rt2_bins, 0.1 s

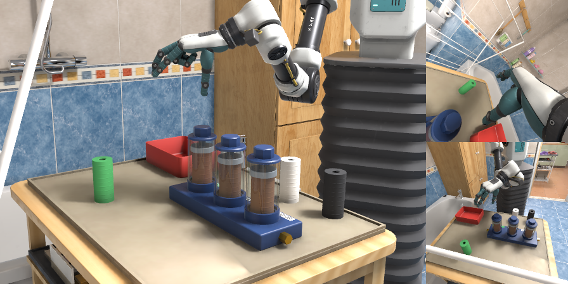R 492 -397 1088, 1 -44 -90, 46 -80 40, 96, tips 15 -12 123, 24 105 124, 6 106 125, -10 40 67, -22 39 60. Base. Camera 1510 112 1244, -89 -38 -25, -39 92 0

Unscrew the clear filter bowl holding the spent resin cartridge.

0 129 135 123 142 126 121 0 128 128 128 128 128 128 128 128 128 128 128 128 128 128 128 128 128 128
